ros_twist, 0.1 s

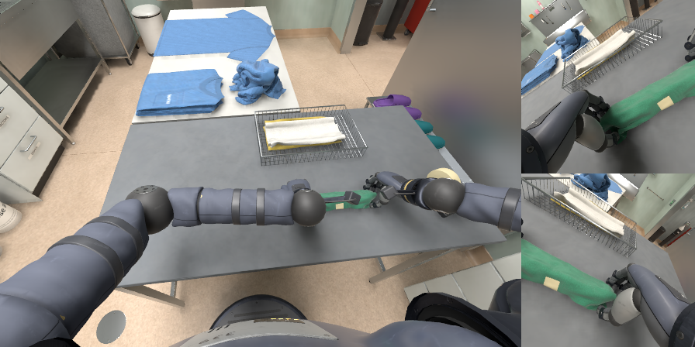R 419 -374 856, 2 13 -99, 100 -6 1, 34, tips 15 22 124, 21 68 125, 4 73 125, -12 69 121, -28 77 110. L 416 -162 856, 0 -14 -99, -100 0 0, 34, tips 15 -22 125, 21 -70 125, 4 -72 125, -13 -69 121, -28 -73 109. Base. Head -6 54. Camera 122 -7 1442, 58 -6 -81, -10 -99 0

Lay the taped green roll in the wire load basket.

right_twist: {linear: {x: 0.000, y: 0.000, z: 0.000}, angular: {x: 0.00, y: 0.00, z: 0.00}}
right_gripper: {position: 0.026}
right_thumb: {thumb_x: 0.000, thumb_y: 0.010, thumb_z: 0.000}
right_index: {index_x: -0.001, index_y: -0.015, index_z: 0.000}
right_middle: {middle_x: 0.000, middle_y: -0.014, middle_z: -0.002}
right_ring: {ring_x: 0.000, ring_y: -0.015, ring_z: 0.000}
right_little: {little_x: 0.000, little_y: -0.010, little_z: 0.000}
left_twist: {linear: {x: 0.000, y: 0.000, z: 0.000}, angular: {x: 0.00, y: 0.00, z: 0.00}}
left_gripper: {position: 0.026}
left_thumb: {thumb_x: 0.000, thumb_y: -0.016, thumb_z: 0.000}
left_index: {index_x: 0.000, index_y: 0.011, index_z: 0.000}
left_middle: {middle_x: 0.000, middle_y: 0.015, middle_z: 0.000}
left_ring: {ring_x: 0.000, ring_y: 0.016, ring_z: 0.000}
left_little: {little_x: -0.001, little_y: 0.013, little_z: 0.000}
cmd_vel: {linear: {x: 0.000, y: 0.000}, angular: {z: 0.00}}
head: {pan: 0.00, tilt: 0.00}
